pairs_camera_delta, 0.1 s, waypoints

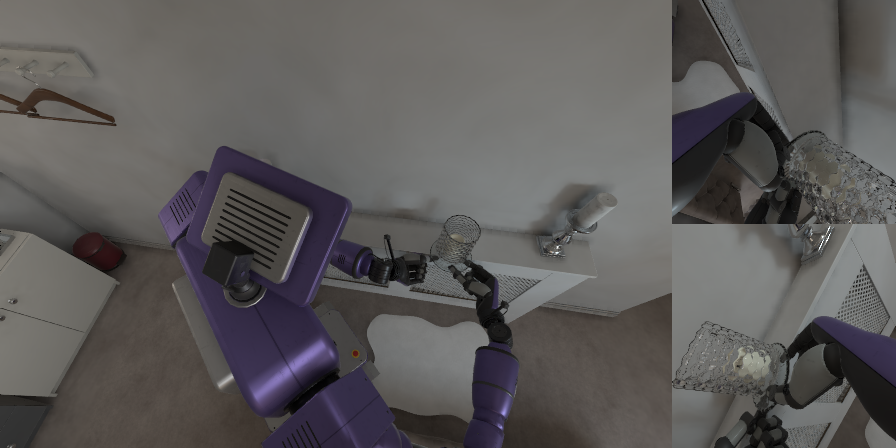R 556 192 1383, -60 -58 56, 78 -26 57, 41, tips 30 35 218, 26 127 219, 11 77 130, -17 70 115, -38 69 104. L 455 164 1424, 98 -13 12, 8 -26 -96, 0, tips 37 -77 140, 30 -86 219, 11 -76 130, -17 -70 116, -39 -68 105. Camera 1336, -5 -52 -85

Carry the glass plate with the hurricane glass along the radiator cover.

R: position x=+104 y=+11 z=-14 rotation rx=+1.2 ry=+2.0 rz=-0.7 grip=-4 thumb thumb_x=-9 thumb_y=+2 thumb_z=-1 index index_x=+2 index_y=-5 index_z=+0 middle middle_x=+0 middle_y=+0 middle_z=+0 little little_x=+0 little_y=+0 little_z=+0 | L: position x=+103 y=+10 z=-17 rotation rx=-2.5 ry=+1.0 rz=+1.5 thumb thumb_x=+0 thumb_y=-1 thumb_z=+0 index index_x=+3 index_y=+21 index_z=-8 middle middle_x=+0 middle_y=+0 middle_z=-1 little little_x=+0 little_y=+0 little_z=-1
